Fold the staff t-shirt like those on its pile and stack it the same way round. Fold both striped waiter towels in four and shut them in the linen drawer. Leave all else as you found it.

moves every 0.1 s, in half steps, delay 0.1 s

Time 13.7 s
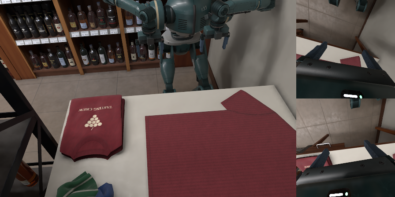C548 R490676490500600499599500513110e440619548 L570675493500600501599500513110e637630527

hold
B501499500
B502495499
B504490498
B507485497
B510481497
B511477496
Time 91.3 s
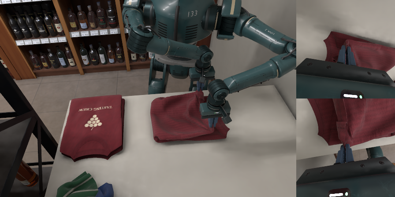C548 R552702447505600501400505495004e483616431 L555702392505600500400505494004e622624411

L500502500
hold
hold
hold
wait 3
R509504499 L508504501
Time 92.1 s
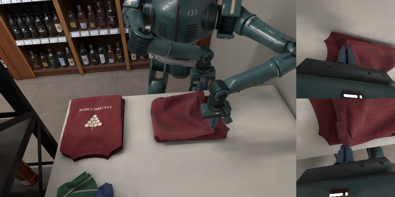C548 R552702447505600500400505495004e483616431 L555702392505600500400505494004e621624411

R519510500499500497500e508522501 L517508499
R531514501e513544500 L528514498502500501500e517502512
R539518504501498496500e518554502 L532518500e519500514
R537526503e522550505 L530524499
R531532501499500496500e515562507 L527532500
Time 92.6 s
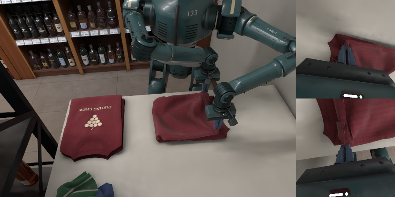C548 R561707447507600501400507494004e487627431 L563707392505600501400505494004e626625414

R521528500e502560507 L520528498
R513522500e500544506 L511522499
R506512502 L506514502
hold
hold
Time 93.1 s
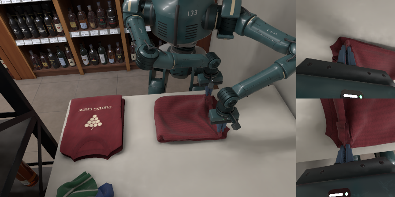C548 R563711448508600500401508494004e488636432 L565711391505600501400505494004e627627415

R500500500501500498500
hold
hold
hold
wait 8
R500500500500500500540 L500500500500500500540
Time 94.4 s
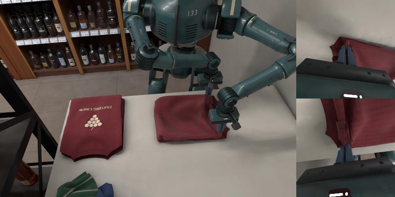C548 R563711448509600501401509494004e487636432 L565711391505600501400505494004e627627415

R500500500500500500540 L500500500500500500540
R500500500500500500540 L500500500500500500540
R500500500500500500540 L500500500500500500540
R500500500500500500533 L500500500500500500536
hold
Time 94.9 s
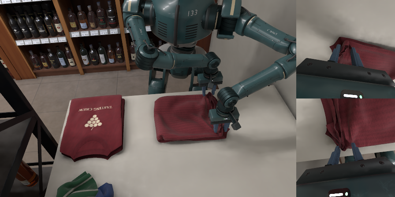C548 R563711448509600501401509494045e487636432 L565711391505600501400505494042e627627415

hold
hold
hold
hold
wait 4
R503482499e494506500 L504482501
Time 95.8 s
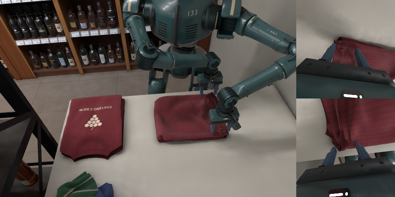C548 R563711448509600501401509494060e487636432 L565711391505600501400505495060e627627415

R503462499499500497500e490508499 L504462501
R490442499e475494494 L493442502501500498500
R475432498e468474490 L480432502
R459432496 L464432501499500496500
R447442494 L451442503
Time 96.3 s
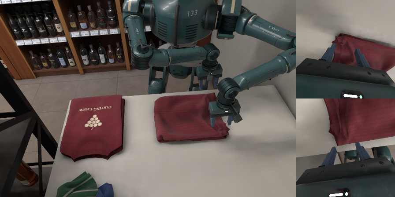C548 R557694447510599500401510494060e480632431 L560695392507600500400507494060e627621414

R432462491 L434462502501500498500
R421482490 L422480500501500498500
R417490490 L416490501501500496500
R417490490 L416492501
R417490490 L416492499501500498500
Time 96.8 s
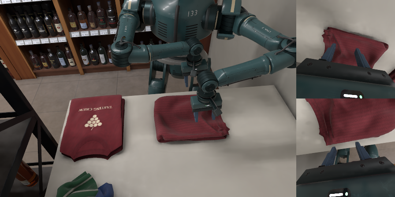C548 R535689444511599500401511494060e459628431 L538690392510600501401510494060e608619404

R420492489502500501500 L420492500e421494477
R433494491 L433492500e431490485
R454496494 L452494499498500499500e451496491
R478498497 L477498501
L494500500500500500500
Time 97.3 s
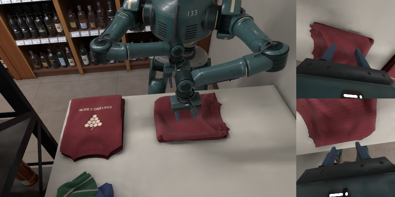C548 R522688442511599500401511494060e443626435 L525688392511599500401511494060e593618400

hold
hold
R484502499 L485504500
R467506498 L467508498
R447512496501500498500 L446510498501500498500
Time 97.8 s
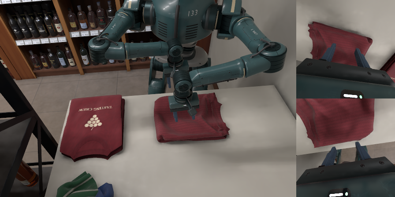C548 R519689442510599500401510494060e439627436 L522689392511599501401511494060e589619400

R433514493 L434514496
R428516494501500498500 L428518496
R430522495501500498500 L428522496499500497500
R440536496501500498500 L438536497
R450548499 L449548496
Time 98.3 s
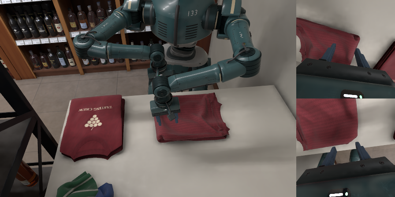C548 R501695441512599501401512495060e421629448 L504695391513599501401513494060e569623400

R463544497 L461544496
R476532497 L473534498
R488516498 L485518500
hold
hold
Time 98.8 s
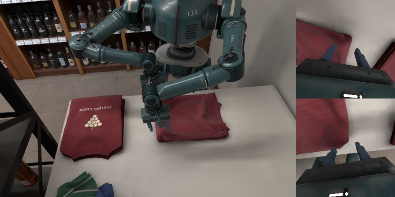C548 R495702440512599501401512494060e416633453 L497702391513599501401513494060e562628402

R500500500
R500502500 L500502500
R500510500 L501508498
R503518499 L503518499
R505530497 L503530499
R506538495e508516494 L501538496501500503500
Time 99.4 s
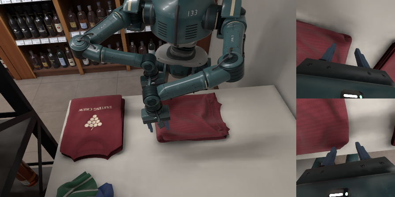C548 R495705440512599501401512494060e417635453 L498705390513599500401513494060e562630402

R506542495e510520495 L501542496
R508540496e510520495 L501540496
R505532497 L501532498
R503522499 L501524498
R502512501 L501512498
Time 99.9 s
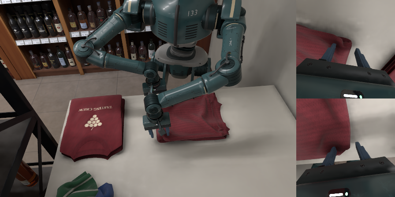C548 R497716439512599501401512494060e419640452 L498716389512599501401512494060e561636403

L500504500
R500500500
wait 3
R500502500 L500502500
R501516498501500498500 L500516500
R501528498 L500530500
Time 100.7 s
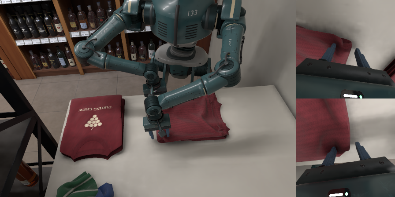C548 R497717439512599501401512494060e420641452 L498717389512599501401512494060e561637403

R501522498 L500526500499502497500
R500512500 L500514500
L502510501500500500500
R498506499
hold
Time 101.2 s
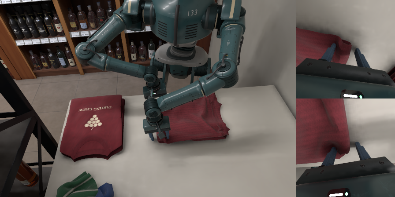C548 R497720439514599500401514494060e419642452 L498720390513599500401513495060e560638404

L502508501
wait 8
R498506499499502502497 L502508501500500500497
hold
L502508501502500501497
R498506499501500503497 L500508500
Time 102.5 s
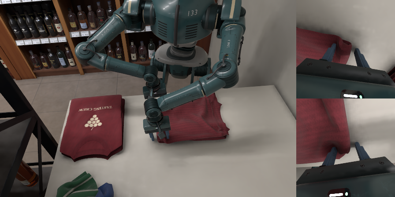C548 R497720439514599500401514495055e419643452 L498720390513599501401513495056e560638404

L500508500499500502497
R496506499501500503497 L500508500499500502500
L498506499501500503497
R496506501501500504497
L497508501499500502497
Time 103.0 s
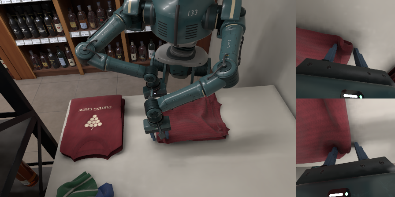C548 R498719439514599500401514494050e420643452 L498720389513599501401513495051e560638404

R496506501501502503497
L497508501501500503497
R496508501499500502497
R496506499 L497508501501500503497
R496506501501500503497
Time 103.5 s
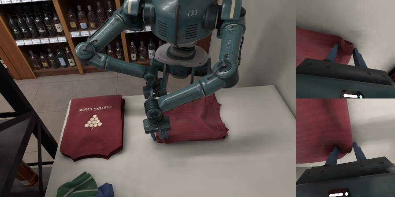C548 R498719439514599500401514494046e419643452 L499720389513599500401513495044e560638404

L497508501499500502497
R496508501501500503497
L497508501501500503497
R494506500501502504497
L497508501501500503497
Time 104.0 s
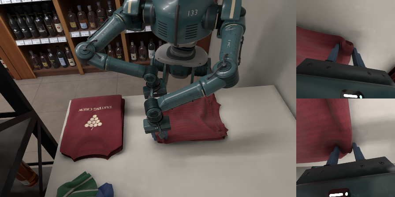C548 R498719439514599500401514495039e419643452 L498720389513599500401513495040e560638404

R496508499501500503497
L498508499502500501497
R496508501501500503497
L497508501499500502497
R496508501501502503497
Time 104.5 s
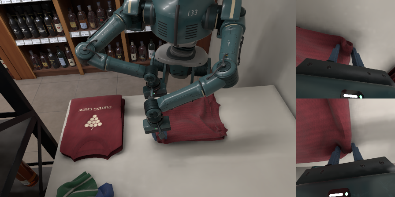C548 R498719439514599500401514494035e419643452 L498720389513599500401513495034e560638404

L497508501501500503497
R494508500501500503497
L498508499501500503497
R496506501501500504497
L497508501499502502497
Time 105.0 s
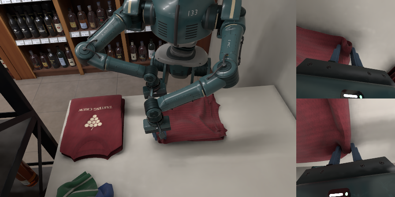C548 R497719439514599500401514494030e419642452 L498720389513599500401513494031e560638404

R496508499501500503497
L497508501502500501497
R496508501501502503497
L498508499501500503497
R496508501499500502497
